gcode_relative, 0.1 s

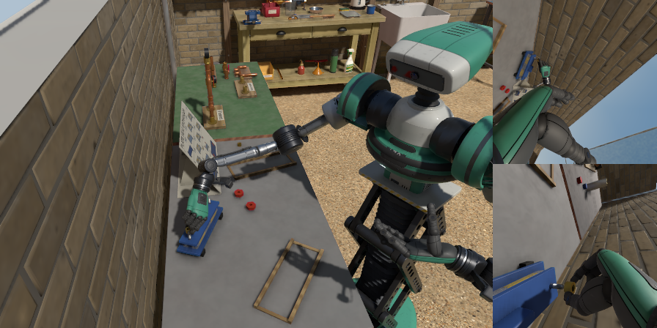R 650 -362 120, 55 -18 -82, 34 94 2, 8, tips 16 30 124, 15 61 125, 7 45 62, -10 42 56, -22 42 51. L 394 209 448, 8 -64 77, -62 57 54, 96, tips 15 12 123, 21 -106 124, 4 -106 125, -13 -107 122, -28 -104 102. Base. Camera 1022 481 1028, -48 -66 -58, -80 60 -2

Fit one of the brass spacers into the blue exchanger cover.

T1 G91 G1 X0.0 Y0.0 Z-1.2 A-0.3 B0.2 C0.0 S0.0
